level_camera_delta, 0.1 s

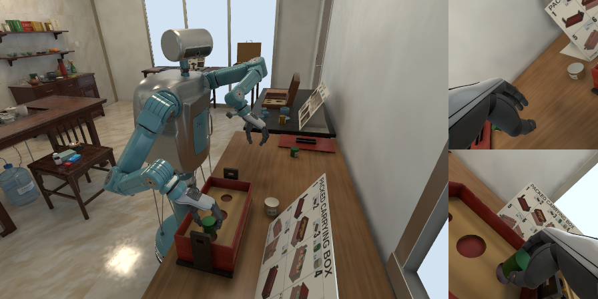R -62 537 525, 18 98 -4, 95 -18 -27, 38, tips 16 18 124, 21 72 125, 4 71 125. L 133 462 940, 0 100 1, -96 0 29, 32, tips 15 -24 124, 21 -70 125, 4 -71 126. Base. Camera 664, -1 47 88, 100 3 0

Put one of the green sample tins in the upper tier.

R500500500500500500486t500511499i499493499m500497499 L500500500500500500501t500501500i500500500m500500500 B500500500
